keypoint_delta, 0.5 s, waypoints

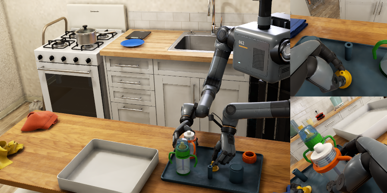R 131 959 1459, 35 41 -84, -92 -1 -39, 54, tips 17 11 124, 27 80 125, 6 82 125, -15 77 121. L 232 981 1345, -51 86 -2, -24 -12 96, 2, tips 15 -32 123, 24 -56 125, 6 -44 70, -13 -40 62. Base. Camera 1021, -3 43 90, 100 7 0

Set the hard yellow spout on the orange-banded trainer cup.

R499499500488502496514502507t501512499i500494500m500496499r500497499 L480410520501501496499499504t503490498i499511496m500500495r500499496 B500500501
